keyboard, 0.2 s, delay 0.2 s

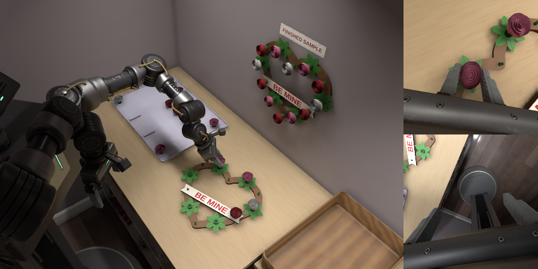R -272 772 548, 0 100 0, -22 0 -98, 110. L 56 1129 921, 50 87 -1, -1 0 -100, 35. Base. Camera 1190, -1 72 69, 100 2 0

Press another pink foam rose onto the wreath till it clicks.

L> d1 f6 x5
